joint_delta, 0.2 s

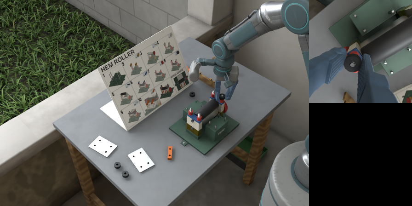R joints 1 25 117 0 38 44, 500 -11 151, 0 0 -100, 71 71 0, 24. Torso joints 193. Base. Camera -177 817 1189, 56 -42 -72, -62 -78 -3

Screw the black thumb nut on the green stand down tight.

R505502497493499806477 B500500500
